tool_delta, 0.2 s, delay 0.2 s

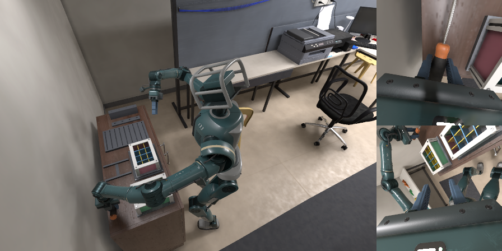R -199 790 864, -3 75 -66, 3 66 75, 44. L -413 1091 430, 1 100 0, 97 -1 26, 32. Base. Camera 1975, 0 72 69, 100 1 0

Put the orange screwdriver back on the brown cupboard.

R500500500 L498498553501500499468 B500500500
